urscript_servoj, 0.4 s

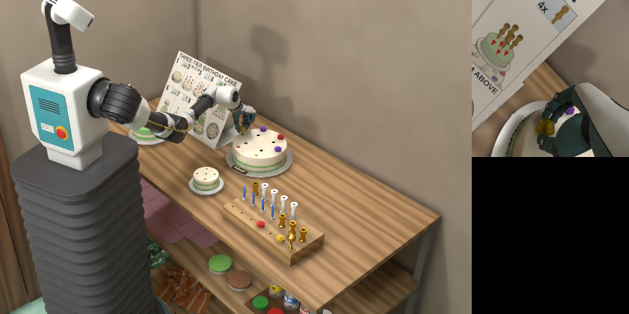R joints 44 -1 49 -10 -56 12, 670 -247 115, -1 -4 -100, 99 -17 0, 21, tips 16 27 124, 24 63 125, 7 64 126, -10 43 56, -22 42 51. Torso joints 446. Base. Camera -1228 -1228 1443, 73 39 -57, 47 -88 0
servoj([0.7597, -0.0152, 0.8523, -0.1824, -0.9821, 0.2173])
rq_move(198)
set_thumb([0.016, 0.027, 0.124])
set_index([0.024, 0.063, 0.125])
set_middle([0.007, 0.064, 0.126])
set_ring([-0.010, 0.043, 0.056])
set_little([-0.022, 0.042, 0.051])
set_torso([0.446])
set_base([0.000, 0.000, 0.0000])

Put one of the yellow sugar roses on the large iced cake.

servoj([0.7617, -0.0151, 0.7853, -0.1912, -0.9172, 0.2323])
rq_move(238)
set_thumb([0.016, 0.035, 0.122])
set_index([0.023, 0.061, 0.124])
set_middle([0.006, 0.058, 0.124])
set_ring([-0.010, 0.043, 0.057])
set_base([0.000, 0.000, 0.0002])
